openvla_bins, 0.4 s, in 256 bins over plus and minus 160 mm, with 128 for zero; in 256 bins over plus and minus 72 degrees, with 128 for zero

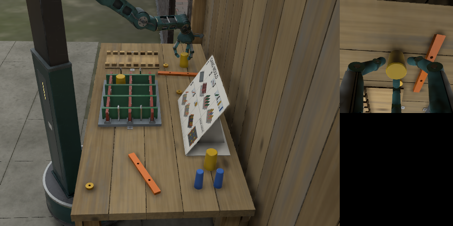R 86 -340 2184, -4 81 58, -38 53 -76, 58, tips 0 -37 153, 32 19 152, -32 19 152. Base. Camera 1054, 5 -81 -58

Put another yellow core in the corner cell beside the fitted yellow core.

128 128 128 128 128 128 74 128 133 128 124 126 128 133 125 128 128 128 128
